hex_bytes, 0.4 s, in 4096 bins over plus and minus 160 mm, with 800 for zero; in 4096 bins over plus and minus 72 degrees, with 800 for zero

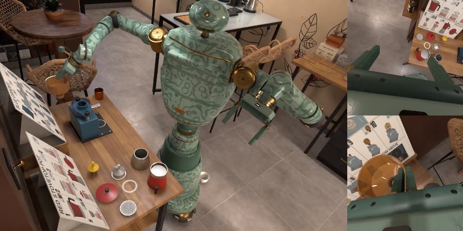R -515 742 1118, -70 71 -10, -16 -2 99, 5. L 301 541 610, -53 75 -40, -64 -4 77, 110. Base. Camera 1005, 9 63 77, 99 -14 0

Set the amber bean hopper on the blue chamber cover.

85C5415028B67FC74CFFF800800800800800800000800800800
